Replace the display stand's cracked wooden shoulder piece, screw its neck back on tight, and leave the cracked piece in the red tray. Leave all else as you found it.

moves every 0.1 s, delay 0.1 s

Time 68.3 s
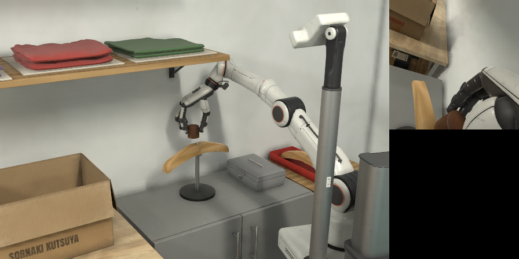C519 R500672754500600500401500488040t521536676i530597678m505598678r482591673l461595655e586632679

R504500497
R507501495
R510502493500500501500
R512504492
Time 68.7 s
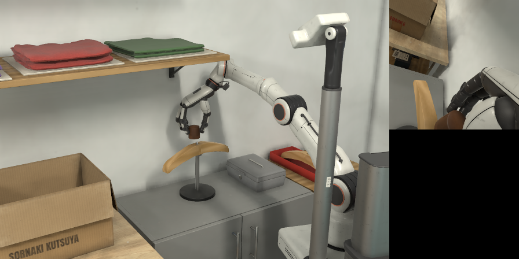C519 R501672753500600500401500488040t521536676i530597678m505598678r482591673l461595655e589626675

R509504493
R505503496
R502504498
R501504499
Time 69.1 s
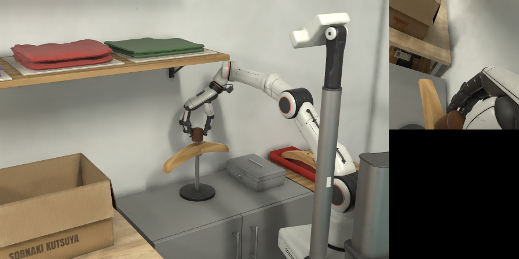C519 R504675751499600500401499488040t521536676i530597678m505598678r482591673l461595655e591622673

R501504499
R501504499
R502504499
R502504499499500500500
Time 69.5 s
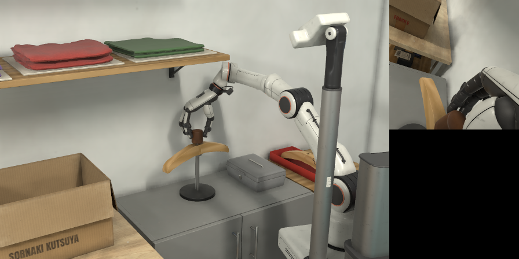C519 R504676751499600500401499488040t521536676i530596677m505598678r482591673l461595655e591621673

hold
R501504499
hold
R501504499500500500500
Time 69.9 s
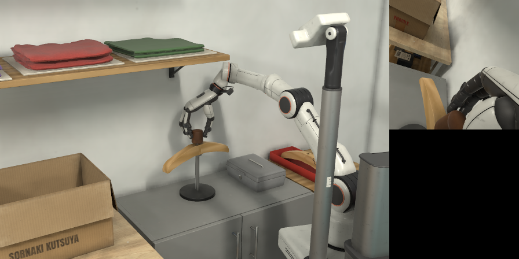C519 R504677751499600499401499488040t521536676i530596677m505598678r482591673l461595655e591622673

hold
R502500500
hold
R502500500500502500500
